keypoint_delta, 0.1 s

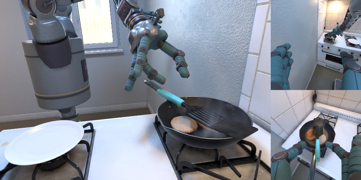R 115 150 562, 41 66 -63, -83 -2 -56, 80, tips 0 -56 232, 37 155 214, 0 53 234, -37 155 214. L 73 -45 1285, 46 32 -83, -88 1 -48, 202, tips 0 120 232, 37 -117 234, 0 -117 234, -37 -117 234. Camera 1248, -2 34 94, 100 5 0

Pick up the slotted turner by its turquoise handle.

R501513501499491490503496500t500501500i500504497m500500500r500504497 L500500500500500501500499500
